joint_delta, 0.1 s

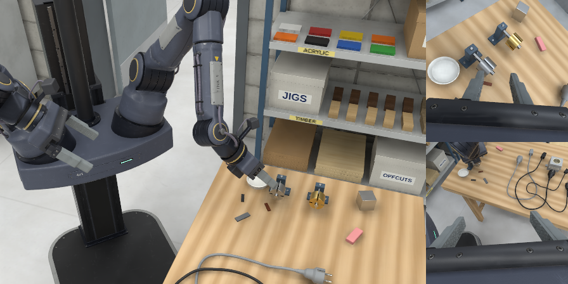R joints -20 3 -11 115 32 45 96, 412 -72 308, 28 68 -67, 94 -35 4, 110. L joints -3 36 -5 111 -85 55 153, 482 356 110, 23 64 -73, 97 -10 22, 43. Torso joints 513. Camera 1224 -185 904, -71 37 -60, 45 89 0

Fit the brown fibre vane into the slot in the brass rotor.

R500500500500501500499500 L465571490490484561503500
